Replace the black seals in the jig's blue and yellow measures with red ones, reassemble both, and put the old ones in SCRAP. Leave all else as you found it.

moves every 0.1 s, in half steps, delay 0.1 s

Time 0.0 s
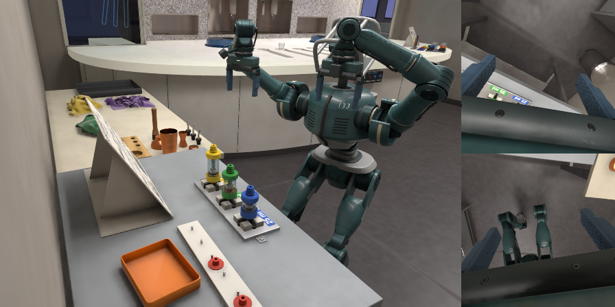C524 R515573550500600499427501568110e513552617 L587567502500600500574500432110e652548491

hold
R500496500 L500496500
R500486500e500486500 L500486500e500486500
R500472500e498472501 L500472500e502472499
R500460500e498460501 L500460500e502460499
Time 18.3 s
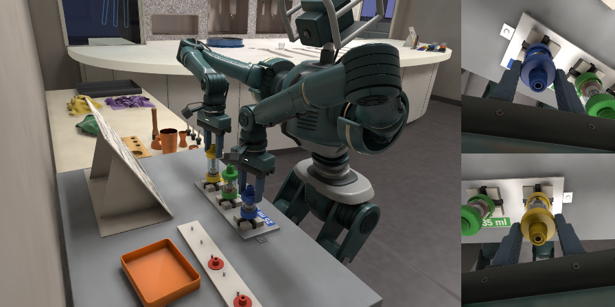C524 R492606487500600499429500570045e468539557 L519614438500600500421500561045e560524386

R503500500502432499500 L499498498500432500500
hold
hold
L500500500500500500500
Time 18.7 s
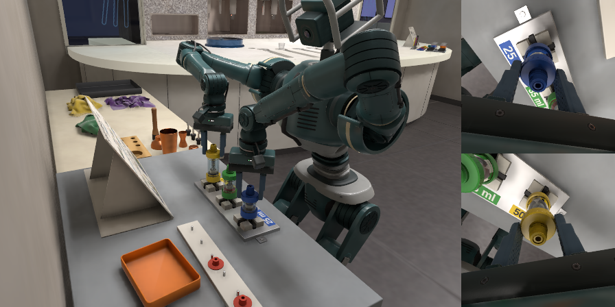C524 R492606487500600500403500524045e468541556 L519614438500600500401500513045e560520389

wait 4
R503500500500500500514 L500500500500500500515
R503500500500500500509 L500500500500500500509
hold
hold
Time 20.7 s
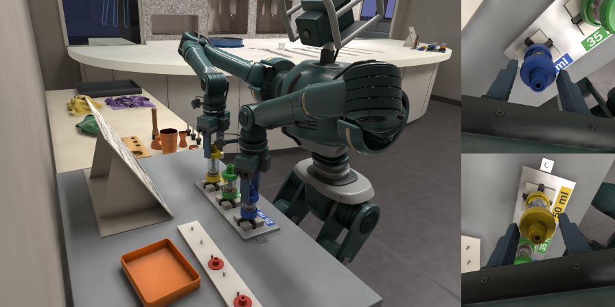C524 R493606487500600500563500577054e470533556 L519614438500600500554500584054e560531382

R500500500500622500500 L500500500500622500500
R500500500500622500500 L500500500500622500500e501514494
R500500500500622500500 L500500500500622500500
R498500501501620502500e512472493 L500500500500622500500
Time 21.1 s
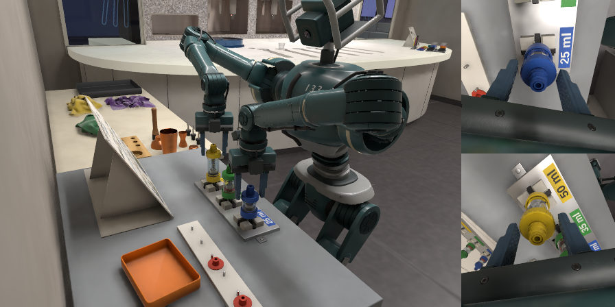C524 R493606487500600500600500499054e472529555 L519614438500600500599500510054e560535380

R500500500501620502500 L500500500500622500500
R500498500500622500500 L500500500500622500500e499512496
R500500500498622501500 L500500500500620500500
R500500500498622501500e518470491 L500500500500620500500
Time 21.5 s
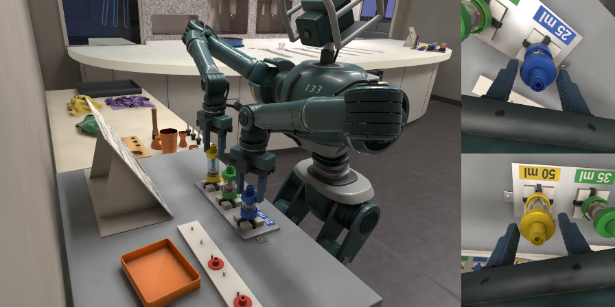C524 R493606487500600500562500421054e475524554 L519614438500600500570500429054e560538379

R500500500500622500500 L500500500500622500500
R500500500500620500500 L500500500500622500500e499508498
R500500500500598500460 L498500501500598500460
R500500500500552500460 L500500500500552500460
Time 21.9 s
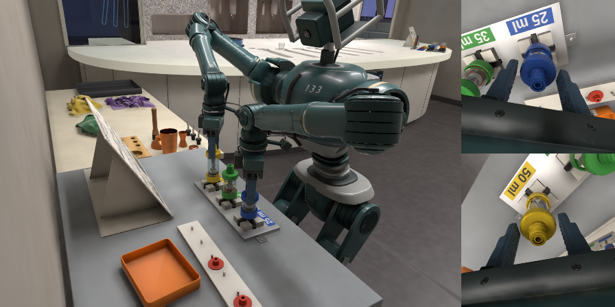C524 R493606487500600500477500403054e478517552 L519614438500600500488500401054e560541378

R500500500500514500460 L500500500500514500460
hold
R500500503500476500500 L500500500499478498500
R501500502502430499500 L500500500500430500500
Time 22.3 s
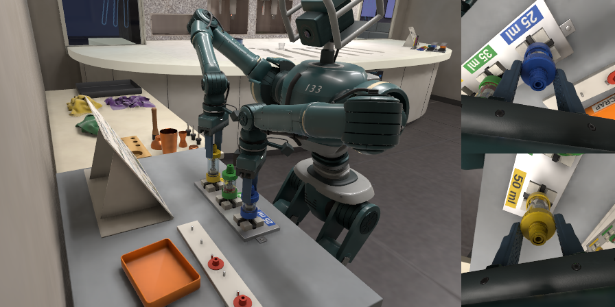C524 R493606487500600499456499410044e479516551 L519614438500600500466500406044e560542378

R501500502502394499500e485524506 L500500500500394500500e501486504
R500500500500380500500 L500500500500380500500
R500500500502378499500 L500500500500378500500
R500500500502378499500 L501500502500378500500e499484506
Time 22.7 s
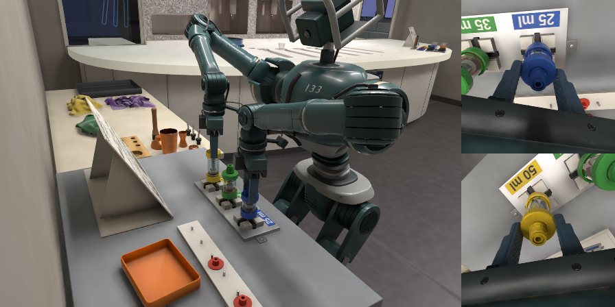C524 R493606487500600499520499402044e477520553 L519614438500600500531500405044e560540379

R500500500500378500500 L501500502500378500500
R500500500500378500500e490522503 L501500502500378500500
R500500500500380500500 L501500502502378499500e500484507
R502500499500380500500 L500500503500380500500
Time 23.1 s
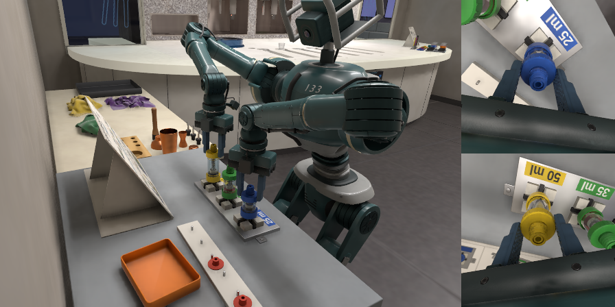C524 R493606487500600500589500455044e473527555 L519614438500600500594500465044e560537379

R502500499500378500500 L500500503500380500500
R502500499500376500500e491518502 L498500501500378500500e500482507
R502500499500378500500 L498500501501378502500
R502500499500378500500 L498500501501378502500e500480510
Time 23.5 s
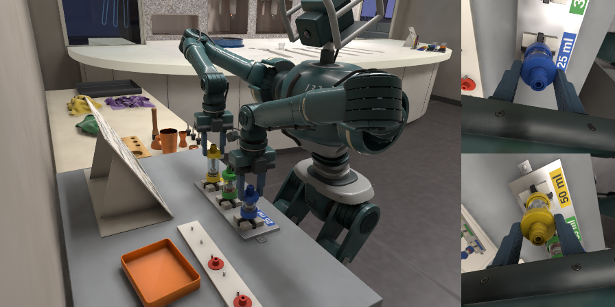C524 R492606487500600500591500541044e471531556 L519614438500600499586500551044e560533381

R502500499500380500500 L498500501501378502500
R503500500500380500500e494516499 L498500501500380500500
R503500500500378500500 L498500501500380500500
R503500500500378500500 L497500500500378500500e500478513
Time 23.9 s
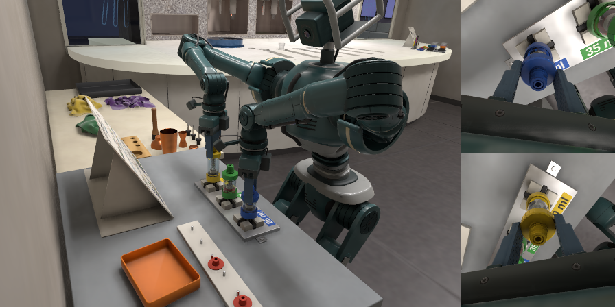C524 R492606487500600500526500597044e470536556 L519614438500600500514500599044e560529383

R503500500502378499500 L497500500500378500500
R503500500502378499500e496512498 L497500500498378501500e500472517
R503500500500378500500 L499500498498378501500
R503498500500378500500 L499500498498378501500
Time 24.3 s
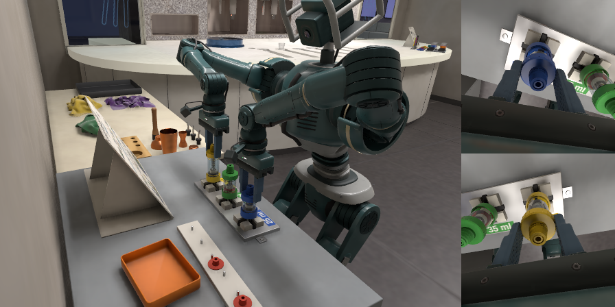C524 R492606487500600500440500580044e468539556 L519614438500600500432500573044e560524386

R503498500502400499500e496512498 L499500498500400500500
R503500500502448499500 L499500498500448500500
hold
R503500500500498500500
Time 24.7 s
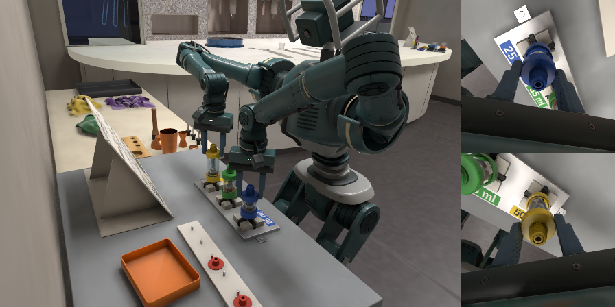C524 R492606487500600500403500526044e468542556 L519614438500600500401500514044e560521388

hold
hold
R500500500
R500500500500500500500
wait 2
R500500500500500500514 L499500498498500501514
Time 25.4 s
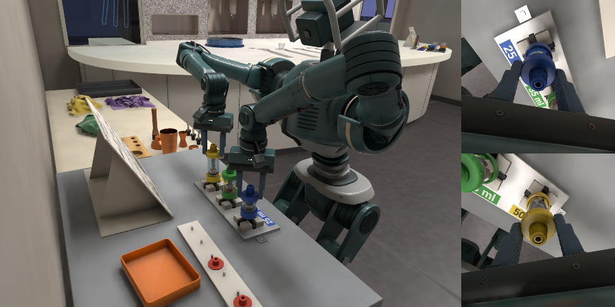C524 R492606487500600500403500524044e468542557 L519614438500600501401500513044e560521388

R500500500500500500510 L499500498498500501510
hold
hold
R500500500500516500500 L500500500500516500500
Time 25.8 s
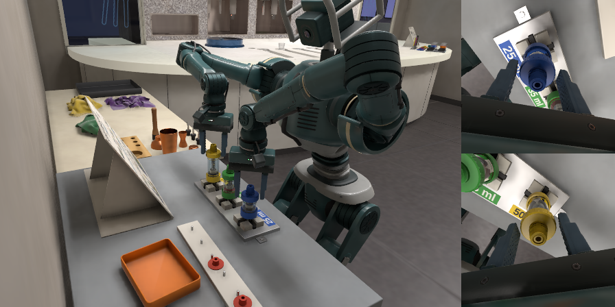C524 R492606487500600500403500524054e468542557 L519613438500600500401500513054e560520389

R501500502500560500500 L500500500500560500500
R503500500500602500500 L500500500500600500500
R503500500500618500500e505482496 L500500500500618500500
R500500500500620500500 L500500500500620500500
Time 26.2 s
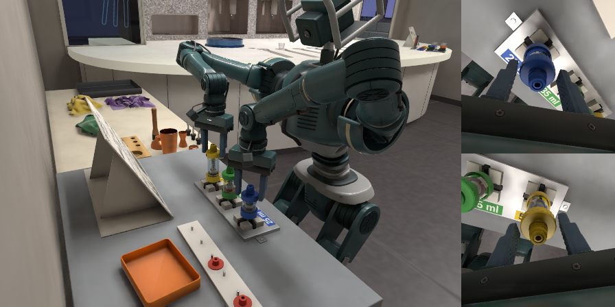C524 R493606487500600500420500560054e468541557 L519613438500600500414500551054e560523387

R500498500500622500500e506480498 L500500500500622500500
R500500500500622500500 L500500500500622500500
R500500500500620500500e506482498 L500500500500620500500e501516492
R500500500500622500500 L500500500500622500500
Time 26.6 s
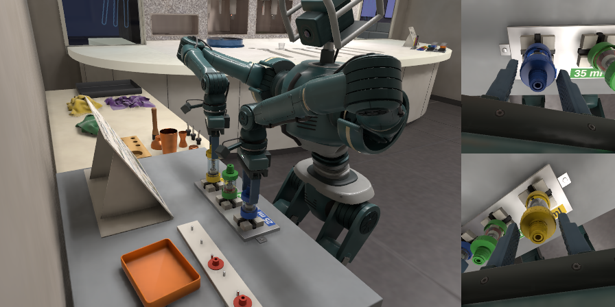C524 R493606487500600500497500600054e469537556 L519613438500600500486500599054e560529383

R500500500500622500500e507480500 L500500500500622500500
R500500500500622500500 L500500500500622500500
R500500500498622501500 L500500500500622500500e500516493
R500500500498622501500 L500500500500622500500
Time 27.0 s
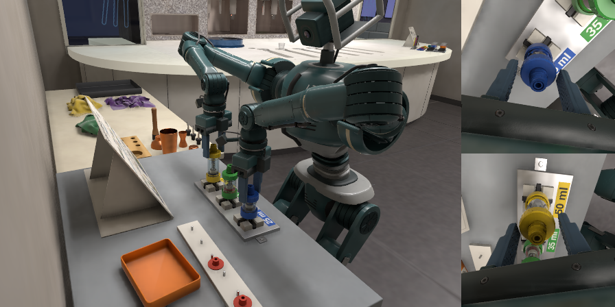C524 R493606487500600500576500565054e470533556 L519613438500600500568500573054e560533381

R500500500500622500500e509476496 L500500500500622500500
R500500500500622500500 L500502500500622500500
R500498500501622502500 L500500500500622500500e499512496
R500500500500620500500 L500500500500620500500
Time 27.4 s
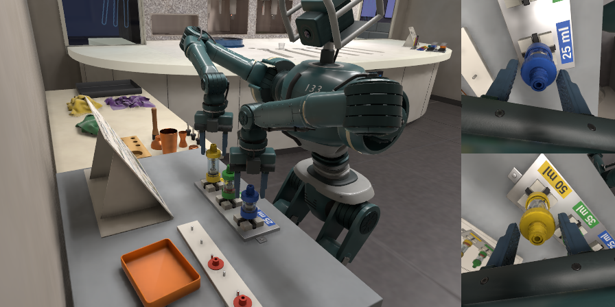C524 R493606487500600500598500481054e472529555 L519613438499600500600500492054e560537380

R498500501500620500500e514474495 L500500500500620500500
R498500501500622500500 L500502500500622500500
R500500500500622500500 L500500500500622500500e499510498
R500500500500620500500 L500500500500620500500
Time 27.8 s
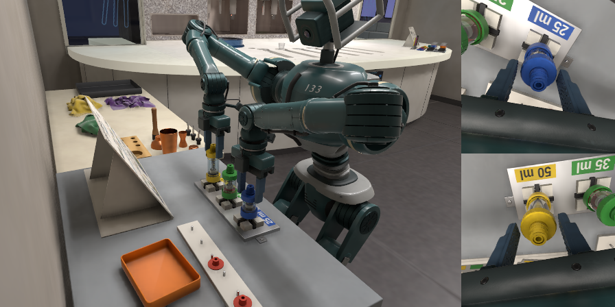C524 R493606487500600500547500411054e475524554 L519614438499600500556500417054e560540378

R500500500501622502500e520466487 L500500500500620500500
R500500500501608502460 L500500500500608500460
R500500500500562500460 L500500500500564500460
R500500500500520500461 L500500500500522500460
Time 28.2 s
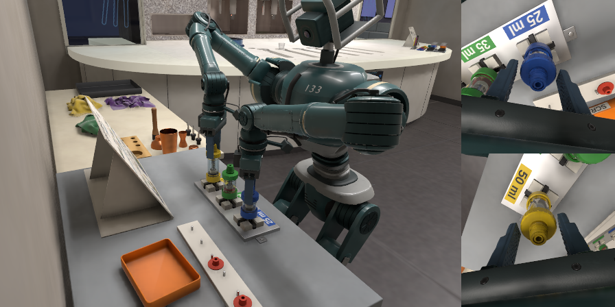C524 R493606487500600500464500407048e478517552 L519614438500600500475500403052e560542378

L500500500500502500490
R501500502500484500500 L500500500500484500490
R501500502500440500500 L500500500500440500490e500490503
R501500502500400500500 L500500500499398498500
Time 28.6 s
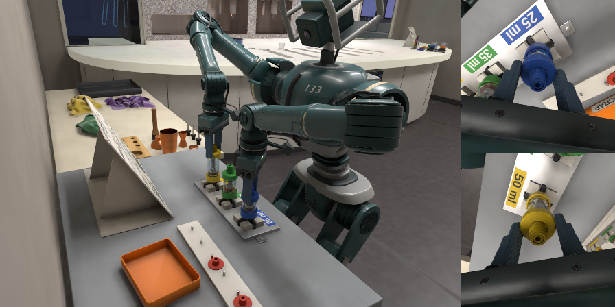C524 R493606487500600500459500409045e479517552 L519614438500600500469500405044e560543377

R500500500500380500500 L500500500500380500500e499484506
R500500500500378500500 L500500500500380500500
R500500500500378500500 L500500500500380500500e501484504
R500500500502378499500 L500500500500378500500
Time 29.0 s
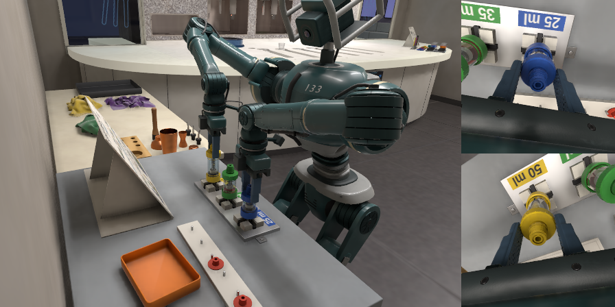C524 R493606487500600500537500407045e475523554 L519613438500600500547500412044e560540378

R500500500502378499500e490522503 L500500500500378500500
R500500500502380499500 L500500500500380500500e499482508
R502498499500378500500 L500500500500378500500
R502498499499378498500 L500500500500378500500
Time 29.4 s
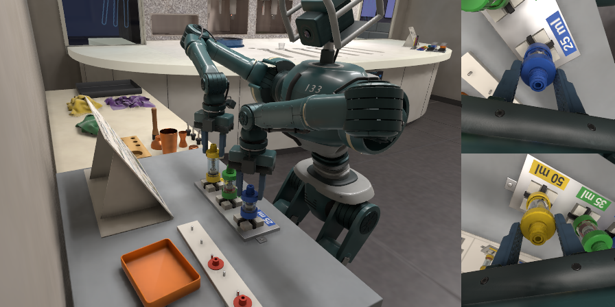C524 R493606487500600500596500471045e472528555 L519613438500600500598500482044e560536380

R502498499502378499500e492518503 L500500500500378500500e499482508
R502498499500378500500 L500500500500378500500
R502498499500380497500 L500500500500378500500
R502498499500380497500e494516502 L500500500500378500500e500480510
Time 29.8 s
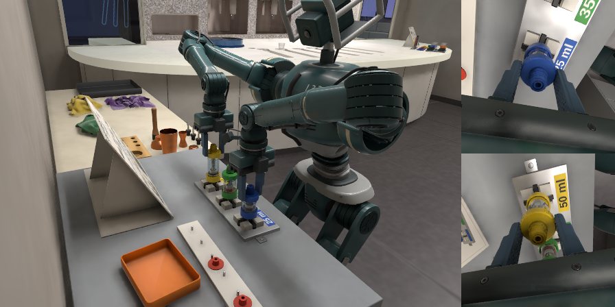C524 R492606487499600500582500557045e470533556 L519613438500600500575500566044e560533381

R503498500500378497500 L500500500500378500500
R503498500502378499500 L500500500500380500500
R503498500502378499500e496516501 L500500500500378500500e498478511
R503498500502380499500 L500500500500380500500
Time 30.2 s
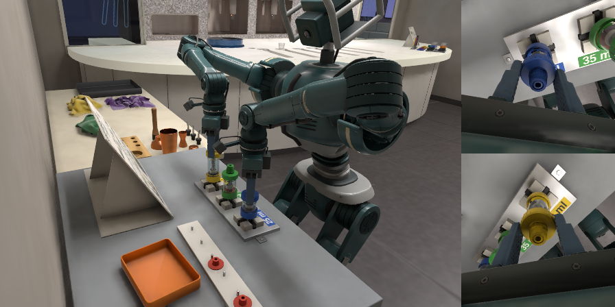C524 R492606487500600500507500600045e469537556 L519613438500600500496500600044e560529383

R503498500502378499500 L500498500500378500500e499474516
R503498500502378499500 L500498500500378500500
R503496500502378499500e497510500 L500496500500378500500
R503496500502394499500 L500496500500394500500e503474518
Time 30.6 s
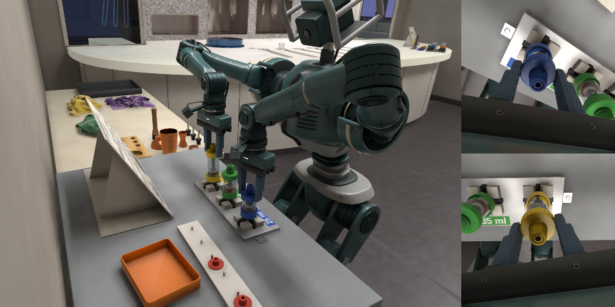C524 R492605487500600500427500568045e468541557 L519613438500600500419500559044e560524386

R503496500500438500500 L500496500500438500500
hold
hold
R501478502 L500484500
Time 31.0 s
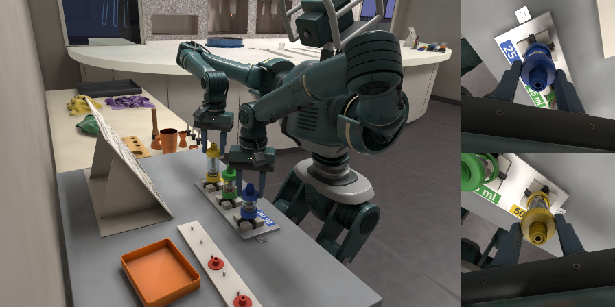C524 R493605487500600500403500525045e468542557 L519613438500600500401500513044e560520389

R500460503 L503470498500502500500
R495464514500508500500 L510470490500510500500
R492484526502518499500 L517482480500518500500
R486510541500526500500 L526498465500530500500
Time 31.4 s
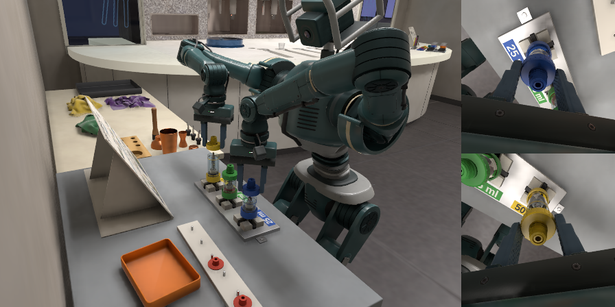C524 R492599488500600500404500527045e469540559 L520608437500600500401500516044e564519387

R482528553500532500500 L538512451500540500500
R482540559500536500500e514522565 L546524445500546500500e562548449
R482546559501536502500 L547532442500548500500e567570442
R480550557501536502500 L545540444499548498500e568584444
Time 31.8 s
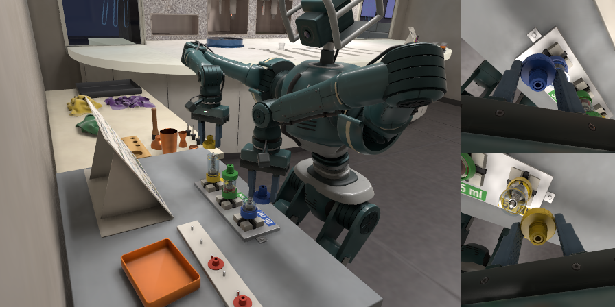C524 R489604498500600499412501547045e471543571 L527610428499600500409499542044e575525379

R480554557502536499500 L545544446499546498500e569588456
R480558560502536499500 L543546448498544501500e575584466
R482560559500534500500 L542550449498542501500e572572479
R482562559501534502500 L540554453499540498500e568564487
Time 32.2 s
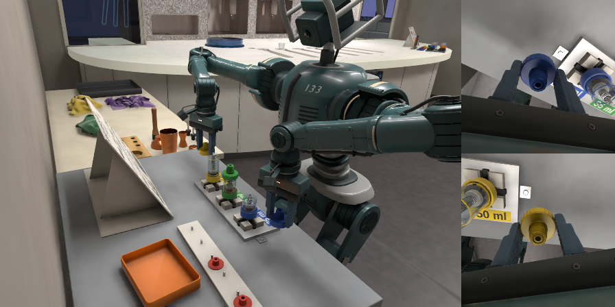C524 R485615511501600500428500569045e476550584 L537619416500600500429499571044e591544369

R482566559501534502500 L536558458499536498500e562558493
R483566550500530500500 L524556469500526500500e543546498
R487562540500524500500 L514548482500516500500e517530500
R492548523500514500500 L507534492
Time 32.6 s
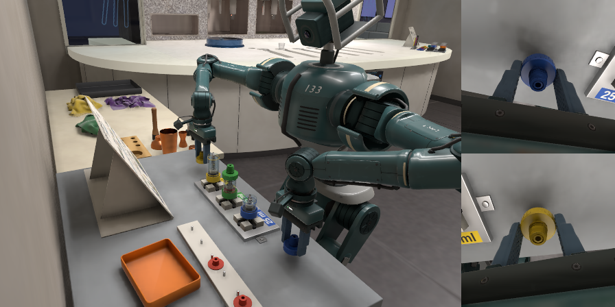C524 R481629523501600500446500584045e483558595 L544631407500600500449500586044e604556367

R499532508 L502522496498502501500
R500516500 L500512500
hold
hold
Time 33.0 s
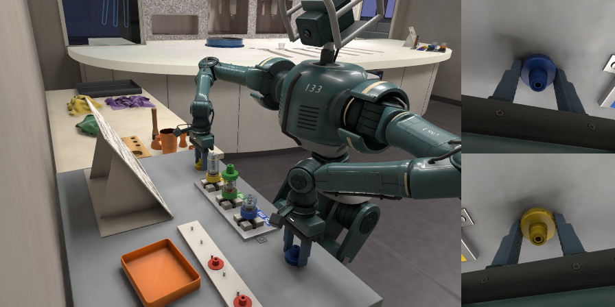C524 R480637526500600500452500588045e484560597 L545636406499600500452500588044e604558367

R500500500 L499500498
hold
hold
hold
R499500498500500500514 L500500500500500500515
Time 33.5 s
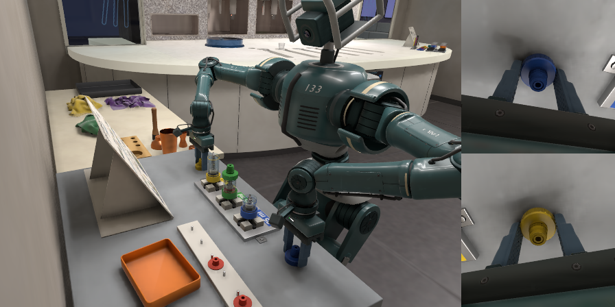C524 R480637526501600500452500588045e484560597 L545636406500600500452500588044e604558367

hold
R500500500
hold
hold
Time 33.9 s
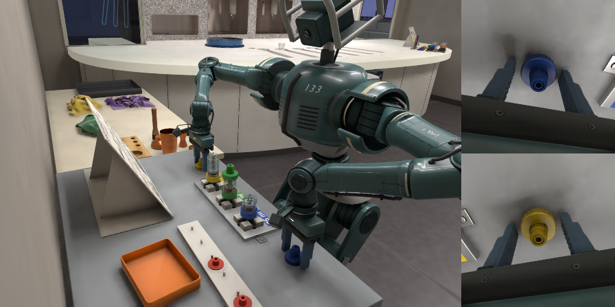C524 R480637525501600500452500588059e484560597 L545636406500600500452500588059e604558367

R499480498 L498482501
R500454497 L500456503
R505428484 L494430509
R510414467 L484414519
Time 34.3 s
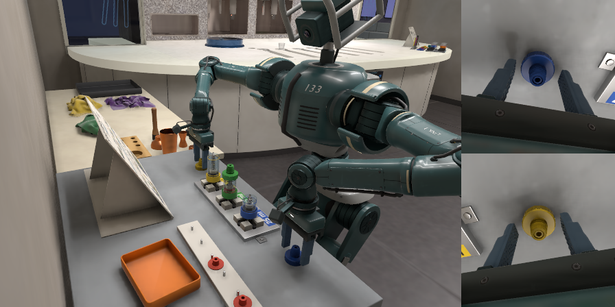C524 R480632525501600500452500588059e485559598 L544632406500600500452500588059e605557367

R516412451 L471414532
R520418437500500500491e460452440 L460422547502500499491e432450503
R523424428e456444425 L450438560e410444510
R524430422 L443452568
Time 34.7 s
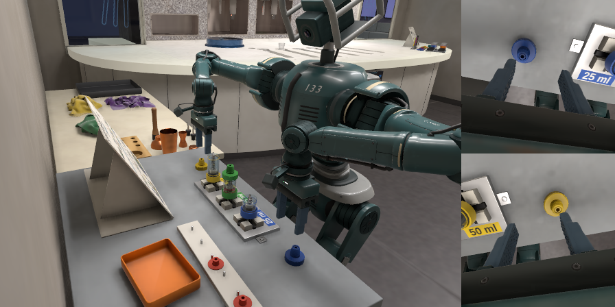C524 R483614516500600500452500588054e479552590 L539614413500600500452500588058e598550367

R526440415 L439468576
R530452410 L437482580
R528472417 L442502573
R523496430e484478419 L451520562e413490538
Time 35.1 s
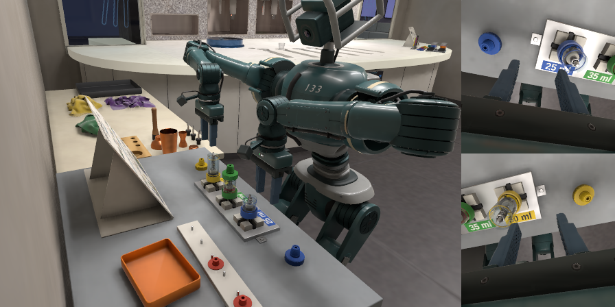C524 R489601498500600500452500588050e471541570 L527606428500600500452500588050e575540372

R515526454 L467538542
R508550474 L483552520
R503558490 L495552506
R500552497 L500546500
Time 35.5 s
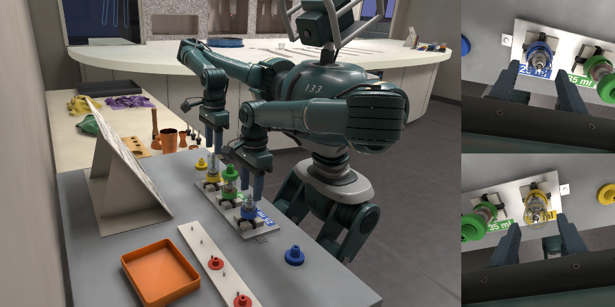C524 R492605487500600500452500588050e468540557 L519613438500600500452500588050e560541378

R500534500 L500530500
hold
hold
R501500502500500500460 L500500500500500500460
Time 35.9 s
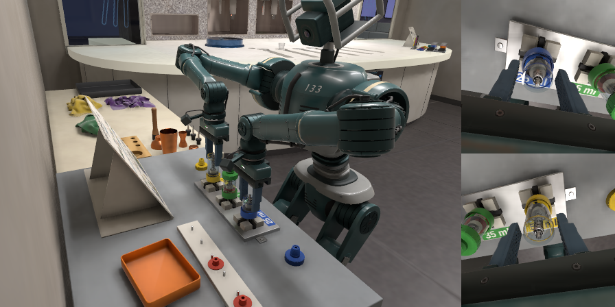C524 R493612487500600500452500588050e467544556 L519620438500600500452500588050e558544378

R500500500500500500460 L500500500500500500460
R500500500500500500461 L500500500500500500463
hold
hold
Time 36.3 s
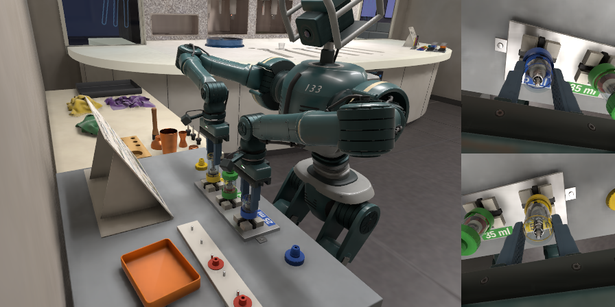C524 R493612487500600500452500588036e467544556 L519620438500600500452500588036e558544378

hold
R498472501 L500478500
R498442501 L500454500
R500416500e514456509 L500436500
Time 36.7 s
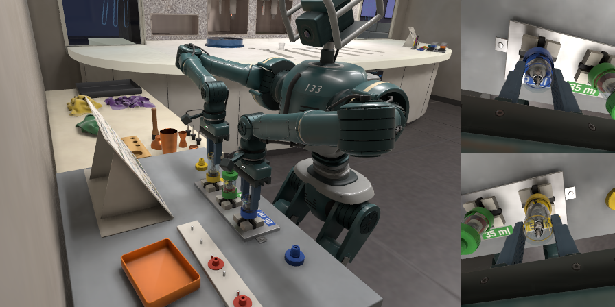C524 R493610487500600500452500588036e467543556 L519618438500600500452500588036e559544378

R500408500e516452508 L500432500
R500416500 L502446496
R498438504 L504466489
R486470515 L508488471
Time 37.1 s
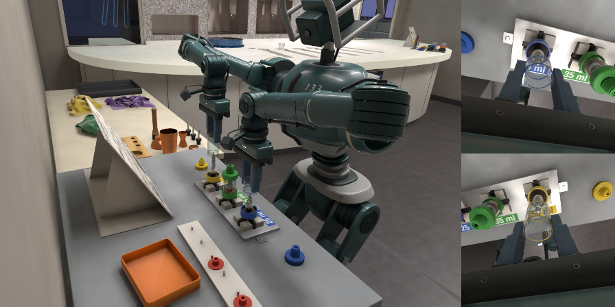C524 R493592487500600499452501588036e470535558 L519605438500600500452500588036e562538378

R473494530 L514504452
R460520550 L520522437
R449538566 L523532428e566526471
R444550569 L525538426e568528474
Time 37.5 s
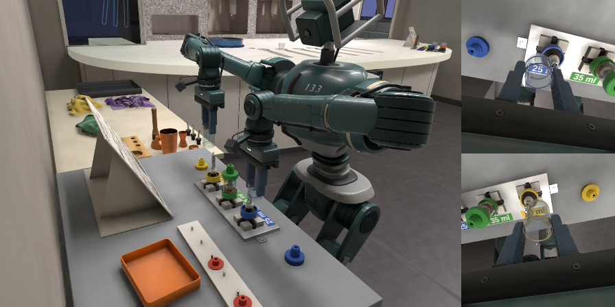C524 R487590493500600499452501588036e471537566 L522606429500600500452500588036e571540373

R444554569 L523542428e564530479
R448560567 L523548428
R450564563e526536558 L523550430
R453570558 L521554434497500500500
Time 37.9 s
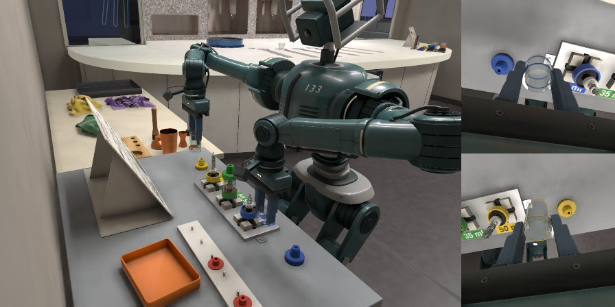C524 R476601508501600499452501588036e475547583 L527615413500600501452499588036e586547368

R462572549 L518558441
R474572532 L515558456
R488566514 L510552473
R495552504 L505538486
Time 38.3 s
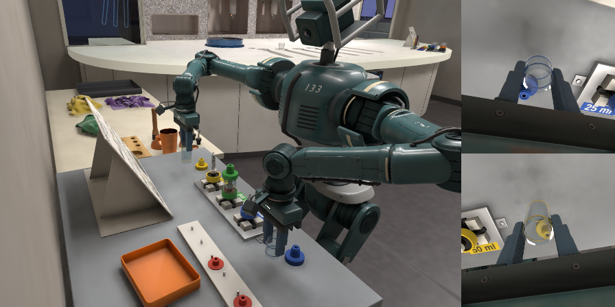C524 R468617518501600500452501587036e480554591 L531627401500600500452500588036e595553367

R498536501 L502524496
R500518500 L500512500
hold
R502500499
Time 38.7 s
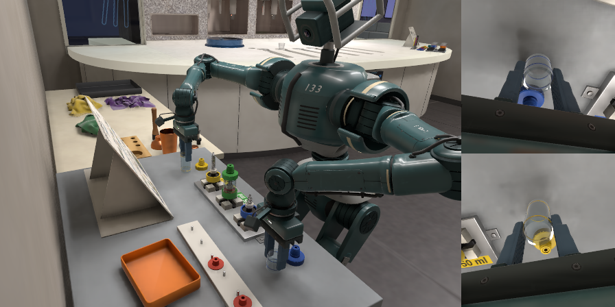C524 R467625519500600500452500588036e479557591 L531633399500600500452500588036e595556367

hold
R500500500500500500514 L500500500500500500514
hold
R500500500
